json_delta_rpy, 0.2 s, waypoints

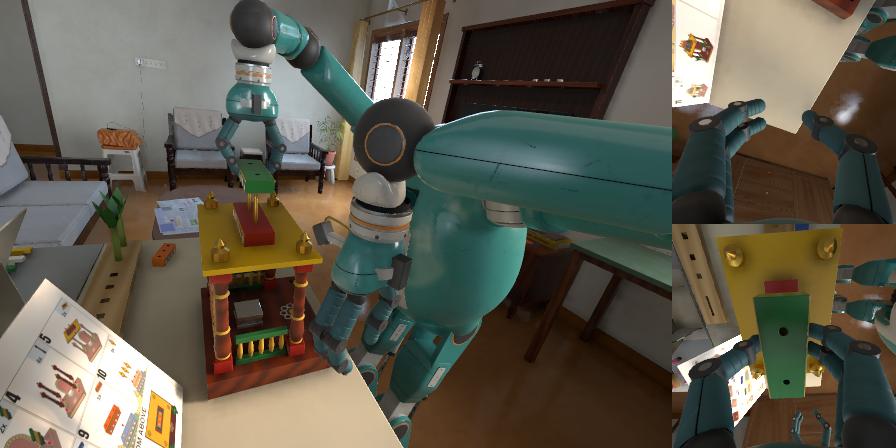R 447 -21 391, 0 -1 -100, -100 -1 0, 42, tips 0 -30 145, 12 30 146, -12 30 146. L 381 339 273, 0 0 -100, -93 -36 0, 40, tips 0 29 145, 12 -28 146, -12 -28 146. Base. Camera 541 579 539, -40 -83 -38, -92 38 12

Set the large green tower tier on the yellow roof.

{"right": {"position": {"x": 0.1, "y": -0.6, "z": -6.7}, "rotation": {"roll": 0.5, "pitch": 0.2, "yaw": 0.2}, "grip": 0.22, "thumb": {"thumb_x": 0.0, "thumb_y": 17.9, "thumb_z": -5.0}, "index": {"index_x": 0.0, "index_y": -13.6, "index_z": -3.8}, "middle": {"middle_x": 0.0, "middle_y": -14.6, "middle_z": -3.8}}, "left": {"position": {"x": -0.1, "y": -0.3, "z": 0.4}, "grip": 0.31, "thumb": {"thumb_x": 0.0, "thumb_y": -0.2, "thumb_z": -0.1}, "index": {"index_x": 0.0, "index_y": -0.1, "index_z": -0.1}, "middle": {"middle_x": 0.0, "middle_y": -0.1, "middle_z": -0.1}}}
